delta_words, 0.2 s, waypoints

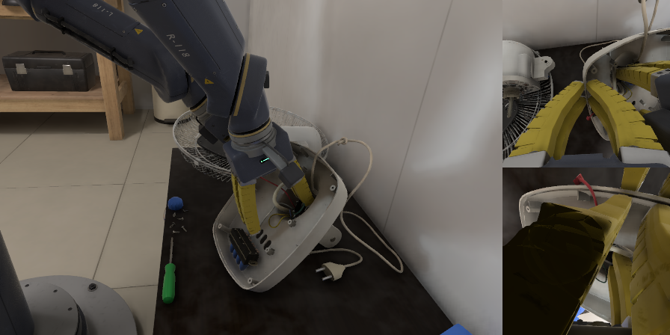R 64 334 478, 33 93 13, 87 -36 34, 82. L 53 285 572, 70 70 12, 16 1 -99, 0. Camera 432, 2 46 89, 100 -5 0

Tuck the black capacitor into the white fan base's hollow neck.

R down 3 tipleft 1 close 1 L down 1 tipaway 0 open 1
